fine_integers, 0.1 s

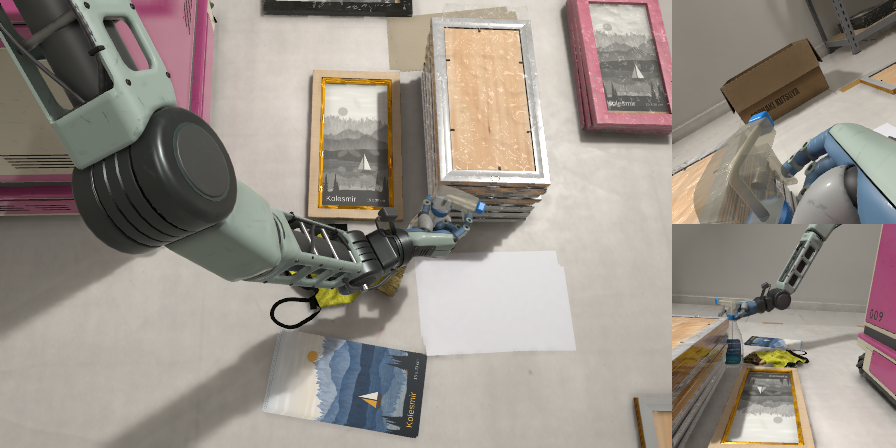R 829 -319 190, 45 82 -35, 87 -49 -3, 40, tips 13 3 105, 13 74 106, 5 37 61, -8 33 55, -18 33 49. Camera 591 -649 1080, 4 33 -94, 100 -3 3
82867,-31915,19012,-18907,-10846,-12895,3992,1251,310,10476,1327,7430,10558,517,3695,6085,-808,3349,5462,-1809,3275,4915

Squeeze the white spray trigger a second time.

82657,-31797,18925,-18949,-10730,-12734,1625,1350,2771,10328,1444,4852,10306,517,3695,5785,-809,3348,5262,-1709,3375,4715
